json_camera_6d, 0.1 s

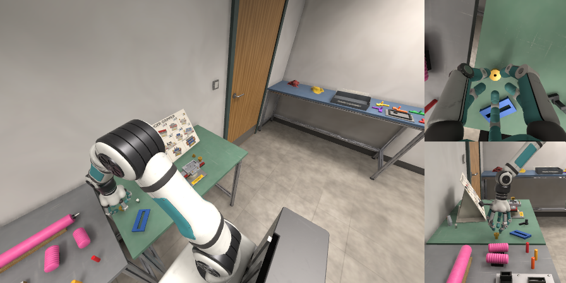R -474 324 726, -13 73 67, 98 0 18, 40, tips 0 -28 146, 27 -9 147, 17 22 146, -17 22 146, -27 -9 146. Base. Camera 771, 0 -78 -63
{"arm": {"position": [-0.474, 0.324, 0.726], "rotation": [-0.133, -0.679, 0.722, 0.983, 0.002, 0.183], "gripper": 0.040, "thumb": [0.000, -0.028, 0.146], "index": [0.027, -0.009, 0.147], "middle": [0.017, 0.022, 0.146], "ring": [-0.017, 0.022, 0.146], "little": [-0.027, -0.009, 0.146]}, "base": [0.000, 0.000, 0.000]}

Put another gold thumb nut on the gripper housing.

{"arm": {"position": [-0.480, 0.337, 0.740], "rotation": [-0.139, -0.628, 0.766, 0.990, -0.075, 0.118], "gripper": 0.040, "thumb": [0.000, -0.028, 0.146], "index": [0.027, -0.009, 0.147], "middle": [0.017, 0.022, 0.146], "ring": [-0.017, 0.022, 0.146], "little": [-0.027, -0.009, 0.146]}, "base": [0.000, 0.000, 0.000]}
